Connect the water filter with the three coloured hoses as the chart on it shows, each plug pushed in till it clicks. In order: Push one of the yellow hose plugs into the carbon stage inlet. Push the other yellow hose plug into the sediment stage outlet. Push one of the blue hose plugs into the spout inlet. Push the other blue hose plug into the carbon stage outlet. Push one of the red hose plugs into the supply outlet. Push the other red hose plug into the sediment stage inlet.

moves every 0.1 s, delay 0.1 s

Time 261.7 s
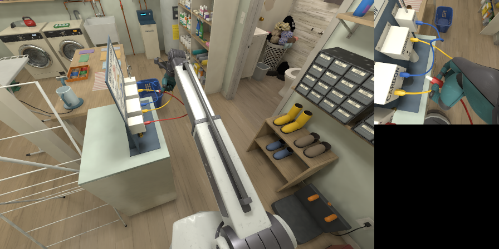C548 R468629425464578448491552585000t518536604i519559605m507533570r492529564l483531556e501582404 E500549

R482507526515489496500
R480510527516489496500
R478514525515489496500
R476520524514489496500
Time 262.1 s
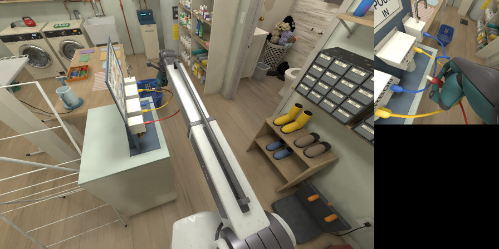C548 R460633437477589461479534592000t518536604i519559605m507533570r492529564l483531556e492583408 E500549

R476524519512491496500
R478526512509494497500t503524481i506475478
R483524505506497498500
R488520500503498500500
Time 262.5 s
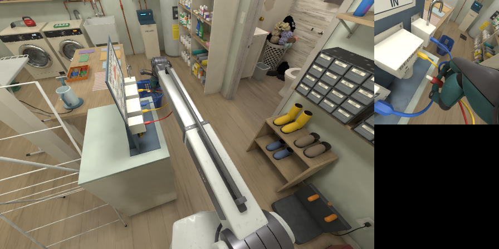C548 R450643444486595473469522593000t519536604i519559605m507533570r492529564l483531556e481592411 E500549

R493513499
R498505499501500500500
hold
R501500500
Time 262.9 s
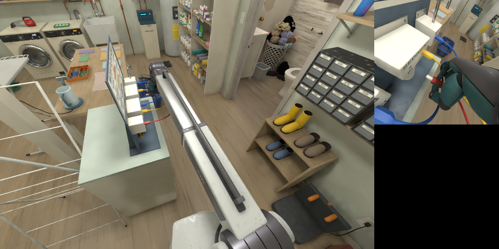C548 R448648443487596475468520593000t519536604i519559604m507533570r492529564l483531556e478597410 E500549

hold
hold
R491499497500498500500
R482498494500496500500
R482498493
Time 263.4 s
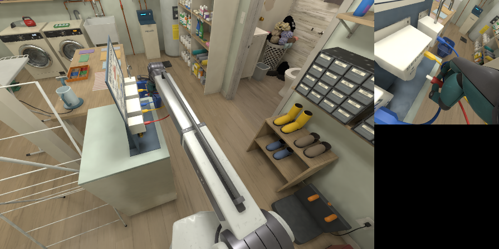C548 R445648442488596475466520592000t519536604i519559604m507533570r492529564l483531556e477597409 E500549

R487499495500498501500
R490499497
R492500497
R493500498
